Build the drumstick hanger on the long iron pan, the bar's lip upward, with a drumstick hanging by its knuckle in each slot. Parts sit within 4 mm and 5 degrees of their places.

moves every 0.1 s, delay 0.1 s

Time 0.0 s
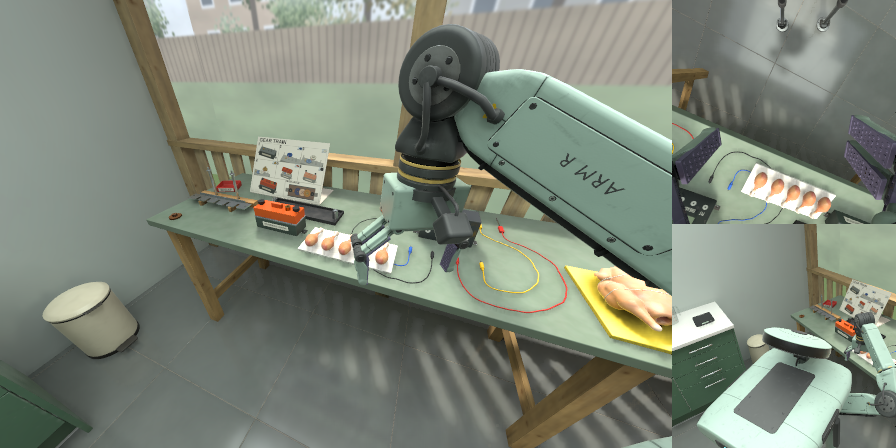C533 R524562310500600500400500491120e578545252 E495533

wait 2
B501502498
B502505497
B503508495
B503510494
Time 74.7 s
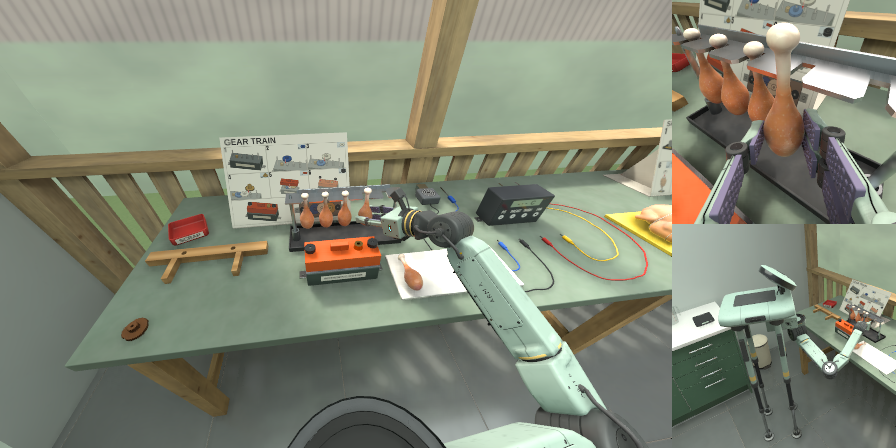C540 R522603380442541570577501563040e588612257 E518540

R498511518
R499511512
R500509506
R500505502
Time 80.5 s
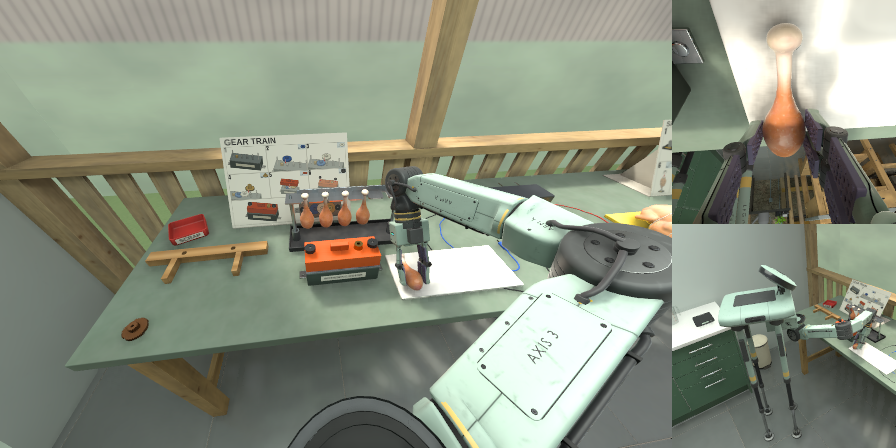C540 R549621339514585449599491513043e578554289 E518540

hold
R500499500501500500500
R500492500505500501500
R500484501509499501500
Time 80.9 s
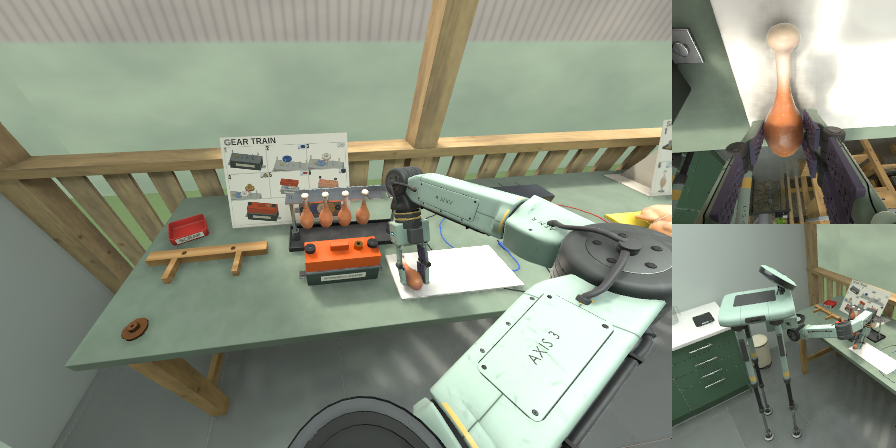C540 R549621339514586451599491513040e578554288 E518540

R499480503514499502500
R498481507516499503500
R498485511517499503500
R497489514518499503500
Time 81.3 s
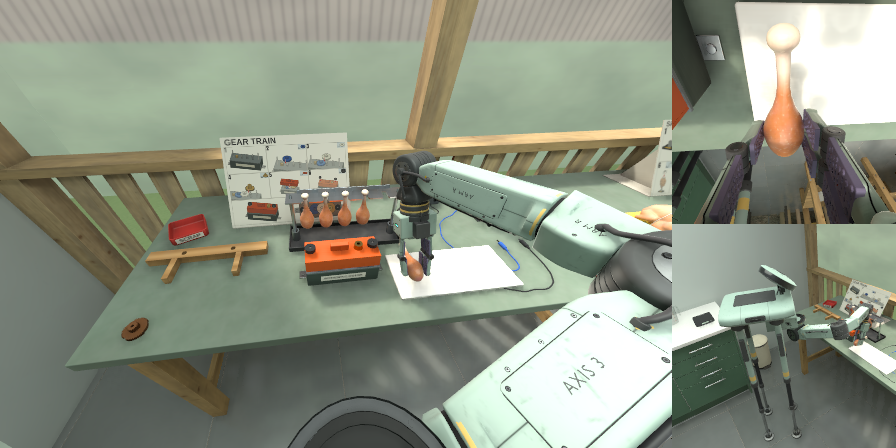C540 R549612341512595471599492513040e580549279 E518540

R496490514518499504500
R495490514518498504500
R495490515518498504500e510508480
R495491516518499504500
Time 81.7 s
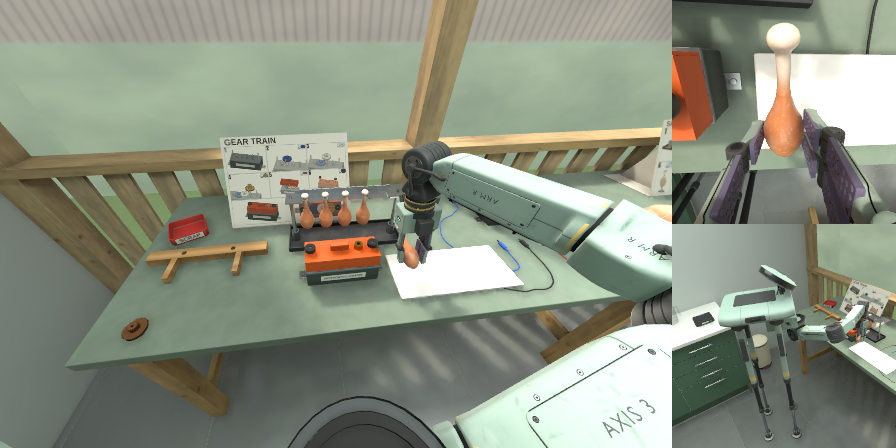C540 R547608347507600498599493513040e584548270 E518540

R495491516518499504500
R494491515518499504500
R494491515518499504500
R494491516519499503500
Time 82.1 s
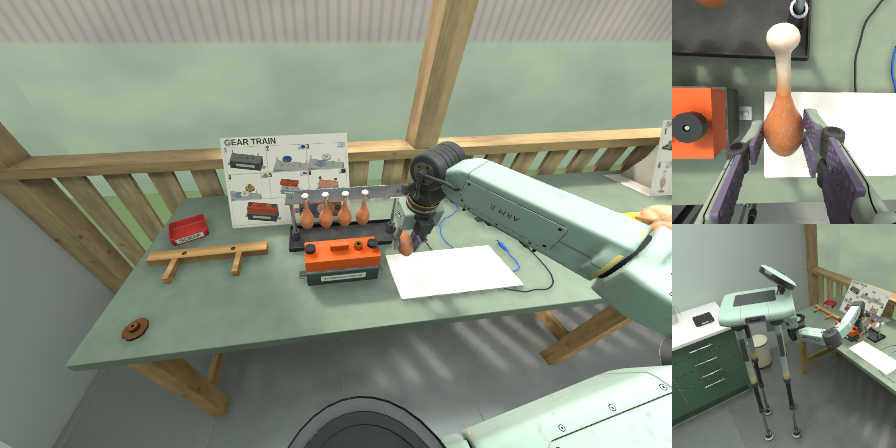C540 R544604354501597525599495513040e588553262 E518540

R494492515518499503500
R494493515518498504500
R494493515518498504500
R494493515518499504500
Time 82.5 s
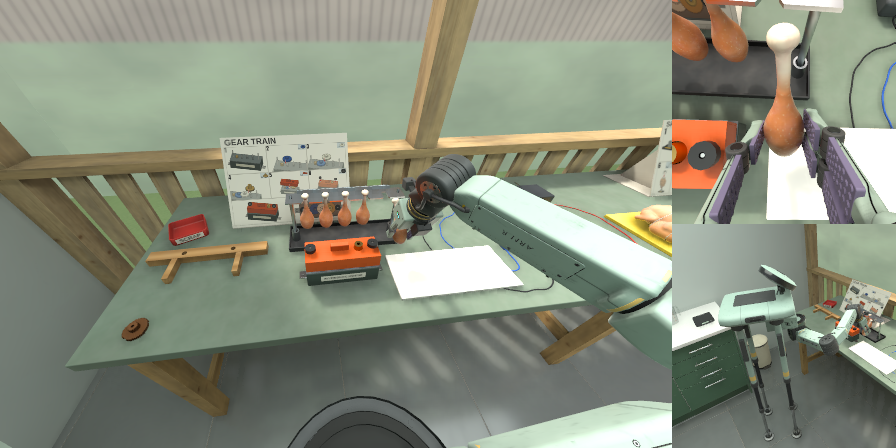C540 R542601361496586550599496514040e591559255 E518540

R494494515518499504500
R494495515518499504500
R494497514519499504500
R495499513519498504500
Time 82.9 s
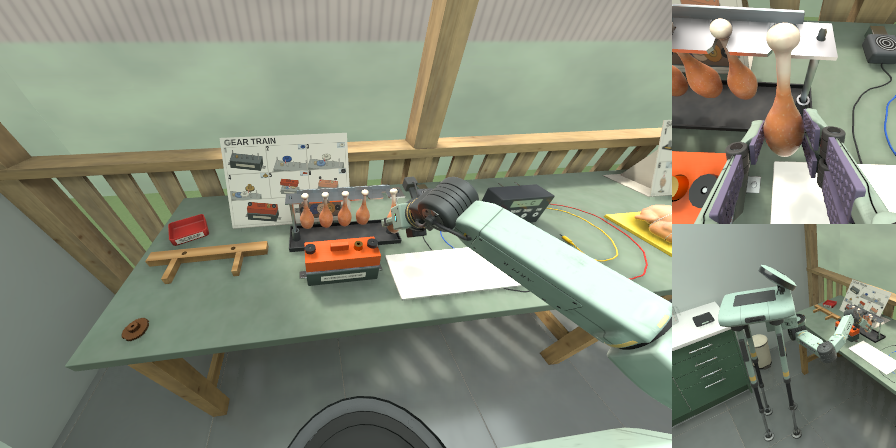C540 R539598368491569572599498515040e593569250 E518540

R495500513518498504500
R496502511517499504500
R496503508514499504500
R498502506511499503500
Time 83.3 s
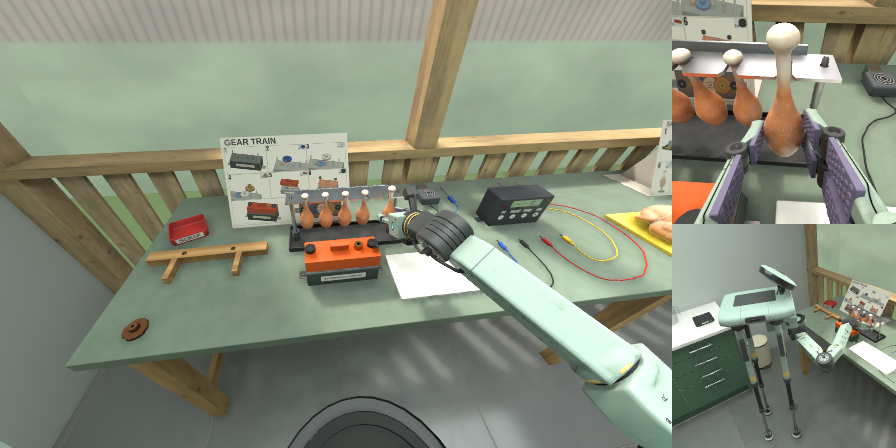C540 R537599374485545588599500517040e594589245 E518540

R499501503
hold
hold
R498506508
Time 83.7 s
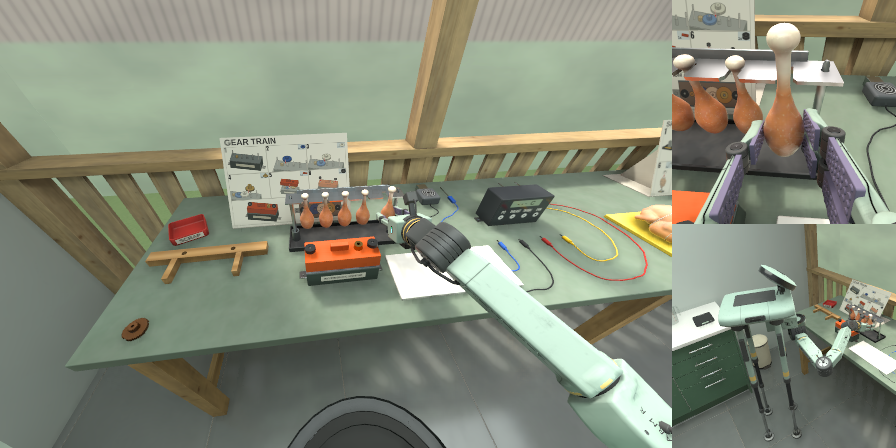C540 R537599374484541590598500518040e593594244 E518540

R497511516500500501500
R498513519
R498512519
R498511520
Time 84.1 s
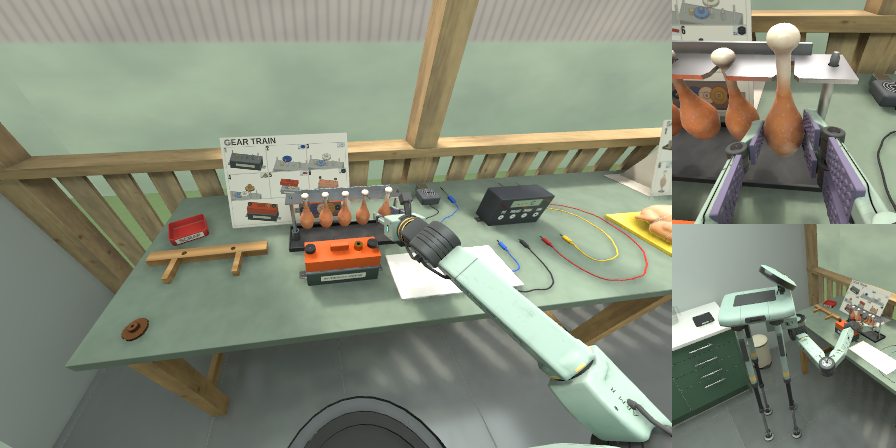C540 R536604381484541590598501518040e593597250 E518540

R498511518
R499510513
R500509506
R500505501
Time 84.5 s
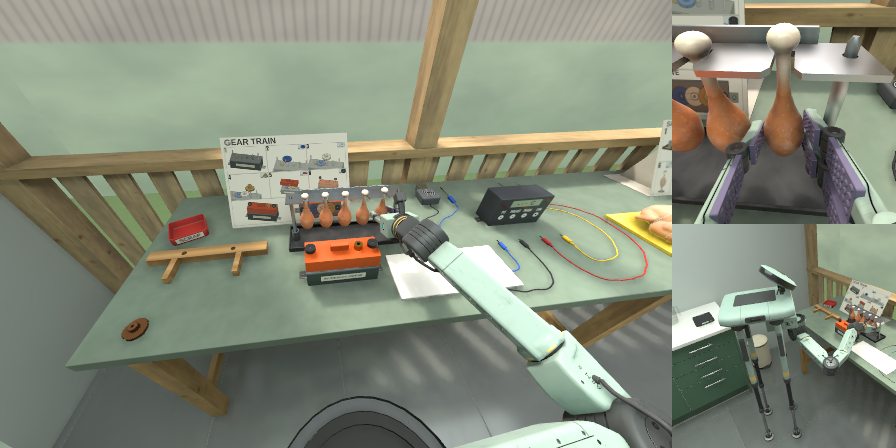C540 R535609388484541590598501518040e591601257 E518540

hold
hold
R500500500500500500510
R500500500500500500507
hold
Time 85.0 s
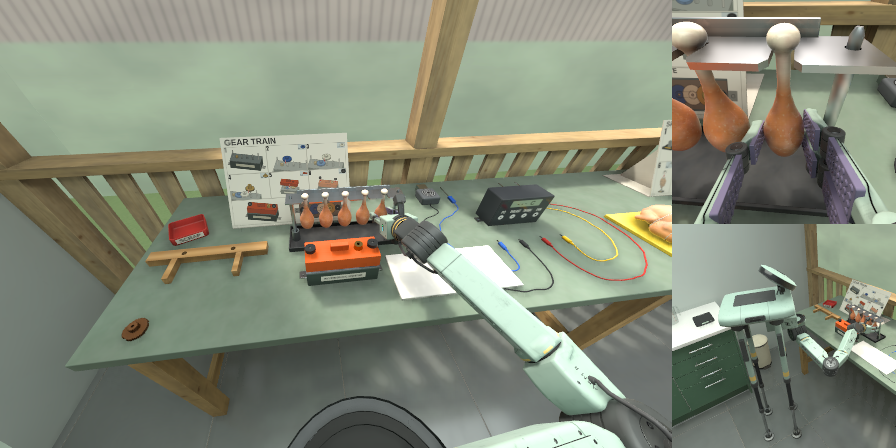C540 R535609388484541590598501518040e591602257 E518540

hold
R501498496e501496497
R502495489e503494489
R503491480e504493480
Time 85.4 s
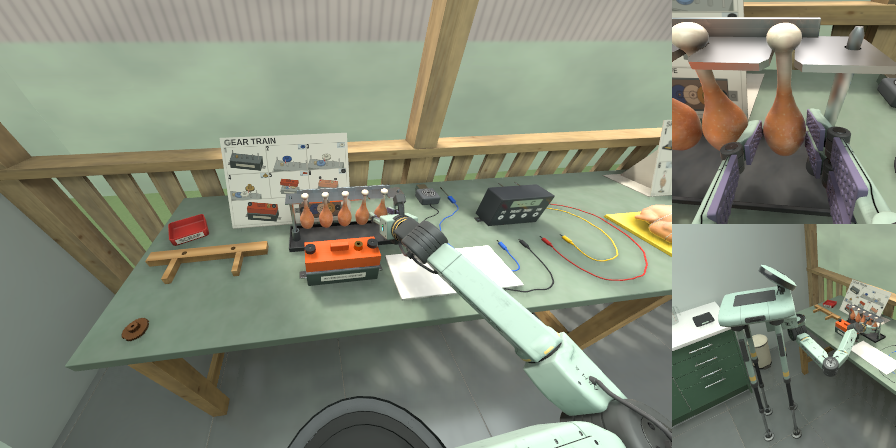C540 R535608387484541590598501517047e591600255 E518540

R505487472e504492472
R506486470e504490469
R505488473e503490471
R503491479500500500500e501492478
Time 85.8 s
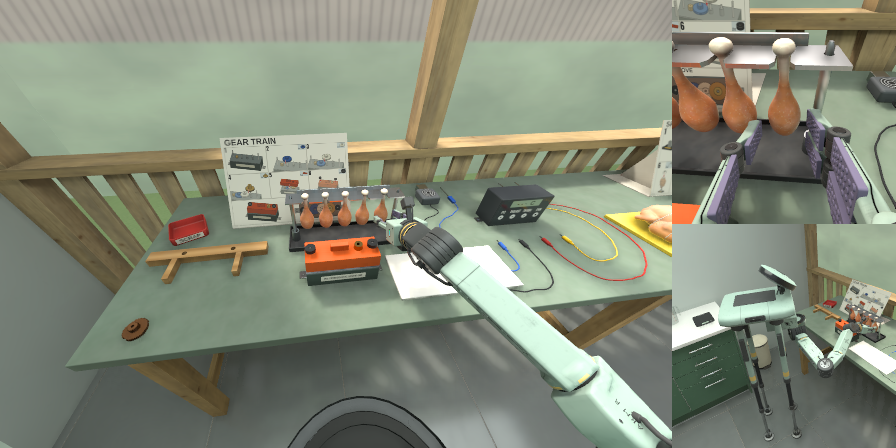C540 R537603375484541590598501517047e593596242 E518540

R502493484
R502496491
R501498497
hold
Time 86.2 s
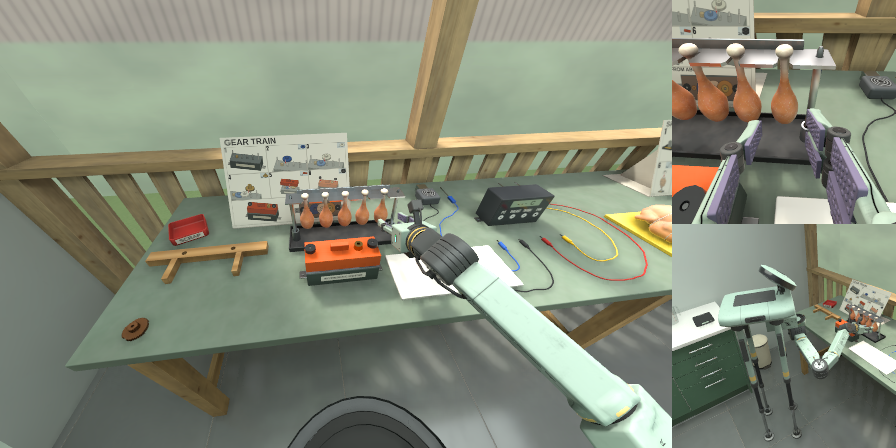C540 R538601369484540590599501517047e593595238 E518540

R500500500
hold
hold
hold
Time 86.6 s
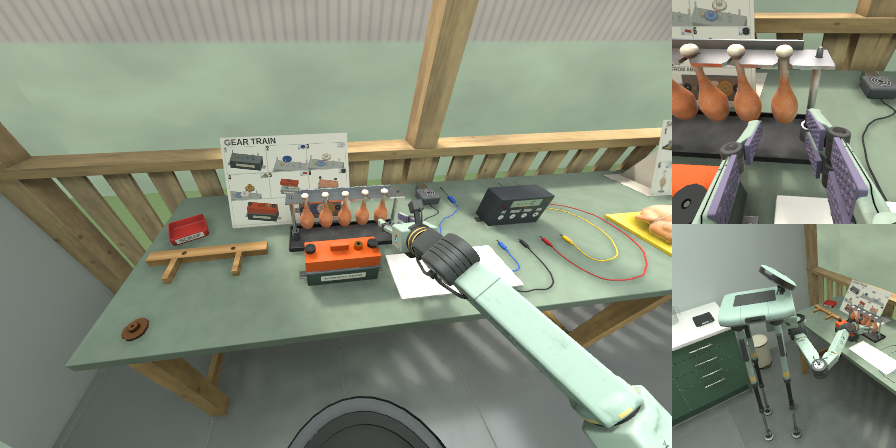C540 R538601369484541590598501517047e593595237 E518540

hold
hold
hold
hold
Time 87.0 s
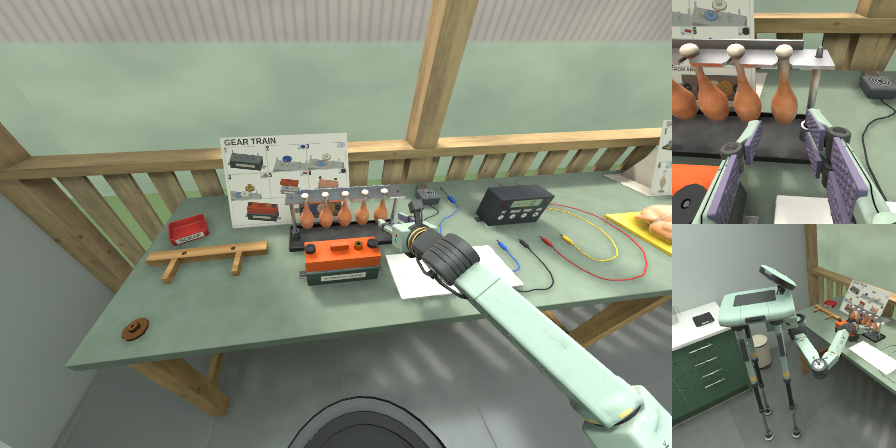C540 R538601369484541590598501517047e593595237 E518540

done
